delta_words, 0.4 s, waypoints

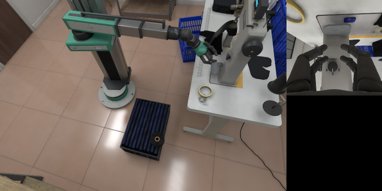R 349 825 709, 73 64 -23, 29 1 96, 34, tips 18 -25 147, 18 24 146, -18 24 146, -18 -25 146. Camera 1745, -10 86 49, 99 12 0

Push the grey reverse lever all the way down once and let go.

R down 44 tipright 1 close 1t500500500i500500500m500500500r500500500
